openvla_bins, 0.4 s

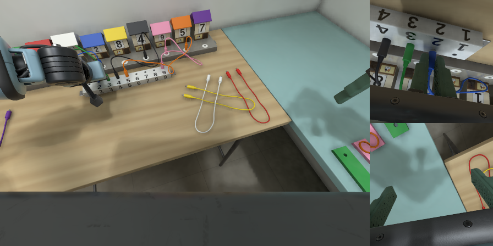R 391 -58 330, -1 43 90, -100 6 -4, 110. L -309 -155 539, -21 -16 96, -95 27 -16, 10. Base. Head 0 60. Camera 442, 0 -50 -87

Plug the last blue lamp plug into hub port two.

128 128 128 128 128 128 255 128 133 136 128 128 128 0 128 128 128 128 128
